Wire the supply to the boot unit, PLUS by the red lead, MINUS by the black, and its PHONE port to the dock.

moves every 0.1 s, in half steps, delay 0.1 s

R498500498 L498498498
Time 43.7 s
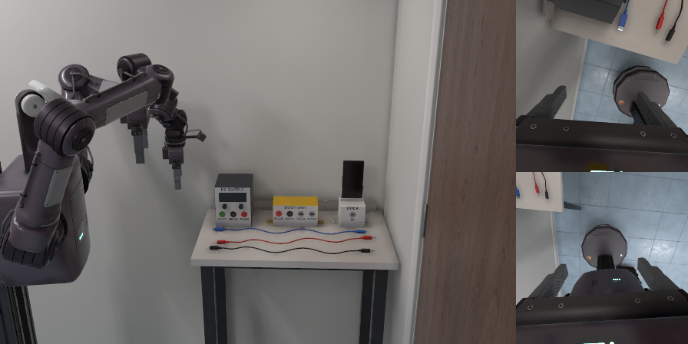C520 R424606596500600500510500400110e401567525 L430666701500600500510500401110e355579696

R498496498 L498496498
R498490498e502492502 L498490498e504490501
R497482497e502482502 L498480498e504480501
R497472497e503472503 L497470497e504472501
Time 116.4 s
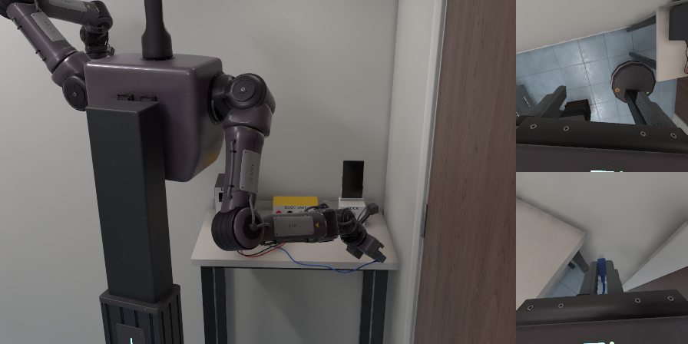C520 R583691610561571536552500414012e485627532 L371598705500600500593500464110e341511636

hold
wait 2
R494496519500490500500
R491494543500482500500
R486492565500474500500
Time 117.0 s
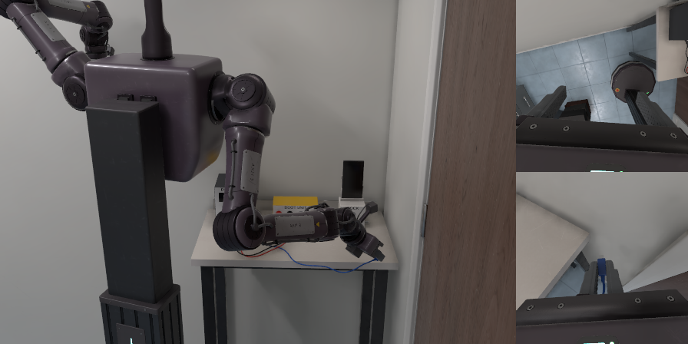C520 R582690615558571540557500418012e487628533 L371598705500600500593500464110e341511636

R485492579500466500500
R486492587502462500500
R487494589502462500500
R489496590500462500500
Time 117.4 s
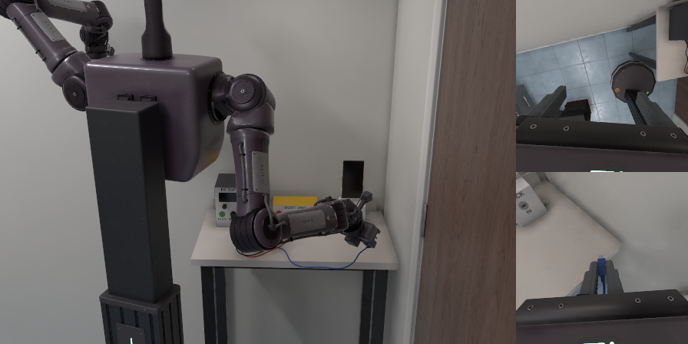C520 R579689632547570553575500433012e495630535 L371598705500600500593500464110e341511636

R491500590500462502500
R492500588500462502500
R491500590500460500500
R493500589500462500500
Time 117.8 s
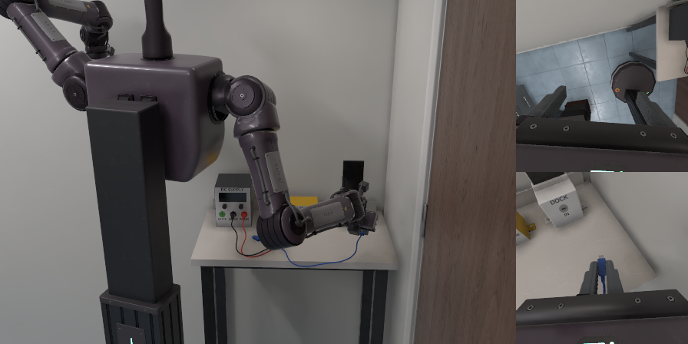C520 R577689654528571565592500461012e513633547 L371598705500600500593500464110e341511636

R493502589502462500500
R492504586500464500500
R493508582500468500500
R497518571500478500500
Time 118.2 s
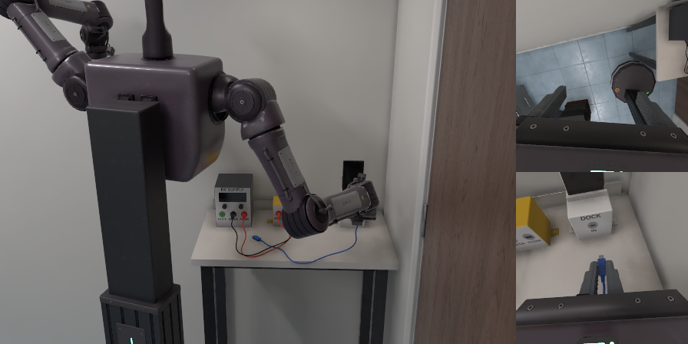C520 R576690672511571570599499485012e524633559 L372598705500600500593500464110e341511636

R499526555500488500500
R499520543500494500500
R501508535
R500502518
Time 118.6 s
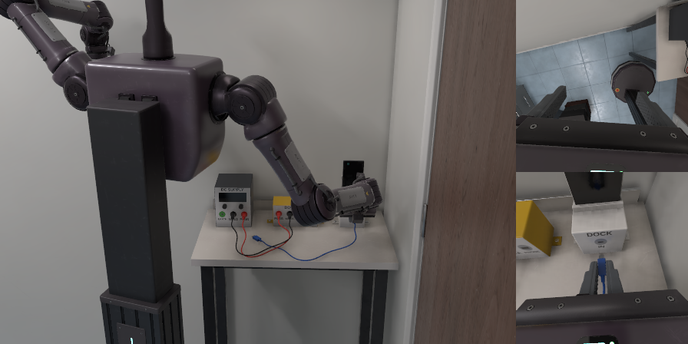C520 R576695685505571570600500494012e531632574 L371598705500600500593500464110e341511636

hold
hold
hold
hold
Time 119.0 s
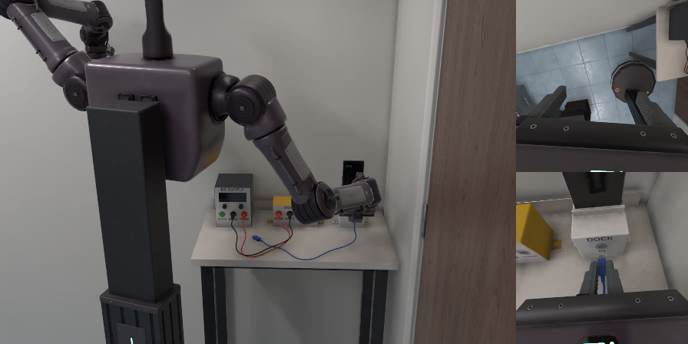C520 R576696686505571570600500494012e531632575 L371598705500600500593500464110e341511636

R501496513
R503494523
R503496523
R502498521
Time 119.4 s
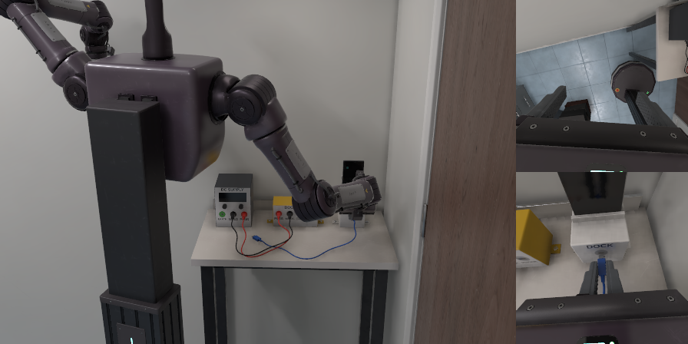C520 R577695689505571570600500494012e531632578 L371598705500600500593500464110e341511636

R500498518
R501498523
R502498521
hold
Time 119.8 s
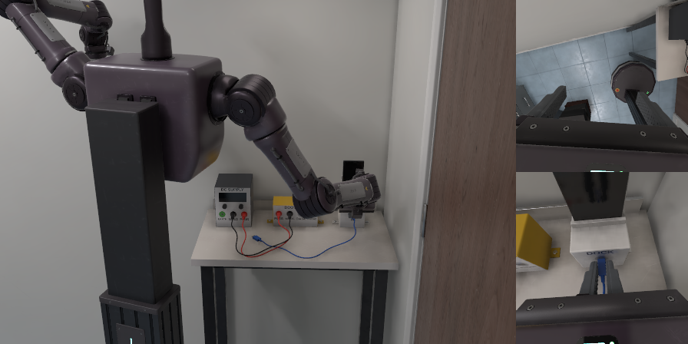C520 R577695691505572569600500494012e532631582 L371598704500600500593500464110e341511636

hold
hold
R503498517
R502498519
hold
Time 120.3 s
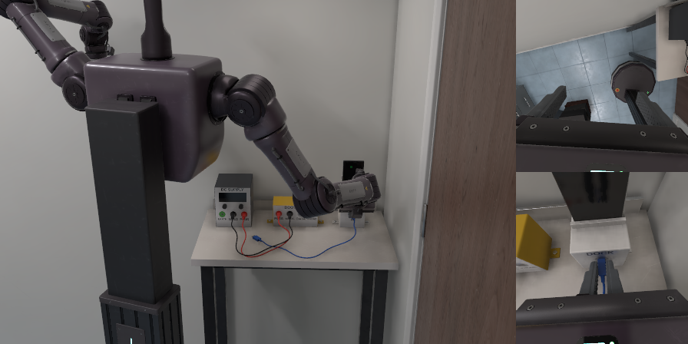C520 R577695691504572569600500494012e532631582 L371598704500600500593500464110e341511637

hold
R501498513
R501498506
R500498500
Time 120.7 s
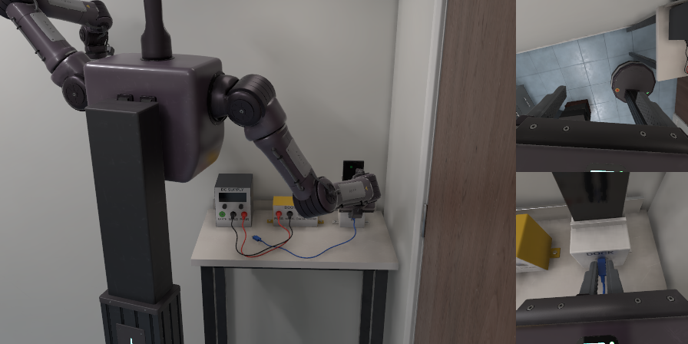C520 R577695691505572569600500494012e532631581 L371598705500600500593500464110e341511636

R499498496
R499498496
hold
hold
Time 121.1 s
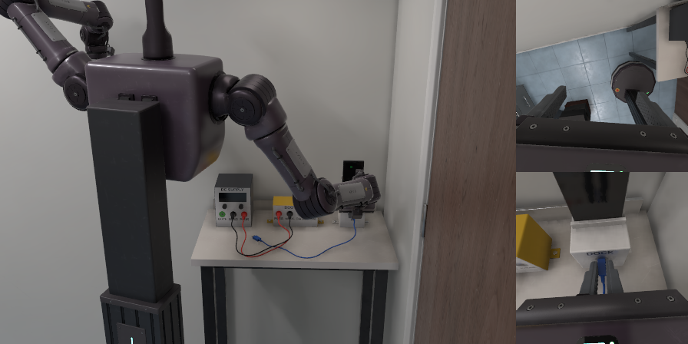C520 R577695691505571570600500494012e532631580 L371598705500600500593500464110e341511636

hold
R499496496500500500519
hold
hold
hold
